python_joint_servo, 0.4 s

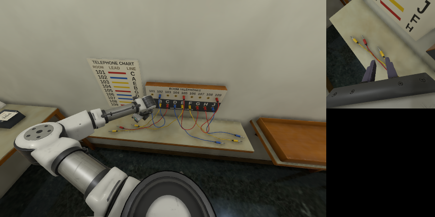R joints -76 97 102 121 -60 -85 -111, 688 220 131, 24 44 -86, 88 -47 1, 27. Torso joints 656. Base. Camera 250 8 690, 70 7 -71, 10 -99 0
arm.servo_j([-1.330, 1.686, 1.785, 2.111, -1.053, -1.492, -1.937])
arm.gripper.move(0.027)
torso.move(0.656)
base.move(0.000, 0.000, 0.000)

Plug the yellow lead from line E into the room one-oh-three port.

arm.servo_j([-1.254, 1.573, 1.893, 1.948, -0.963, -1.504, -2.073])
torso.move(0.657)
